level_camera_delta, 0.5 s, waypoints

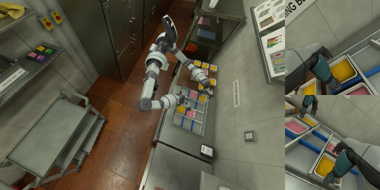R 557 1196 453, 1 100 0, 92 -1 -40, 108, tips 21 -5 154, 30 122 154, 5 125 155. L 888 1195 619, 3 100 0, -92 2 40, 104, tips 21 5 154, 30 -119 155, 6 -120 155. Base. Camera 1288, 3 89 46, 100 -3 0

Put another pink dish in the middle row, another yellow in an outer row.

R597484669499500501499t500500499i500501500m500498500 L606483673500498501502t500500500i500497500m500498500 B500500500
